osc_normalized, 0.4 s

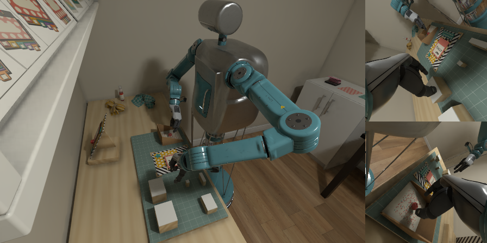R 283 -17 883, 31 1 -95, -5 100 0, 28, tips 15 17 124, 15 76 126, 6 44 75. L 374 360 944, 35 2 -94, -4 100 0, 26, tips 15 -18 125, 15 -75 125, 7 -43 74. Base. Camera 491 807 1550, -25 -77 -59, -96 29 3

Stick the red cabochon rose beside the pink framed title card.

[0.025, 0.000, -0.049, 0.000, 0.000, 0.000, 0.41, 0.000, 0.000, 0.000, 0.000, 0.000, 0.000, 0.000, 0.000, 0.000, 0.000, 0.000, 0.000, -0.004, -0.003, 0.001, 0.46, 0.000, 0.000, 0.000, 0.000, 0.000, 0.000, 0.000, 0.000, 0.000, 0.000, 0.000, 0.000]
